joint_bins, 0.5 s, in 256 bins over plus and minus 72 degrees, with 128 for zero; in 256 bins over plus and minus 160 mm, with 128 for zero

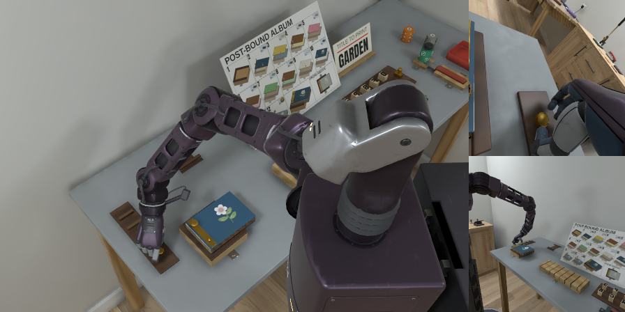R joints 58 54 -113 67 -29 39 64, 398 -283 815, 0 0 -100, 11 99 0, 17, tips 14 19 90, 14 61 92, 5 36 62, -8 34 55, -18 33 50. Torso joints 803. Base. Camera 214 313 1895, -1 -64 -77, -100 2 0

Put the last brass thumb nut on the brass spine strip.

125 126 130 124 129 129 126 42 129 132 128 129 124 128 128 128 128 128 128 128 128 128 128 128 128 128 128
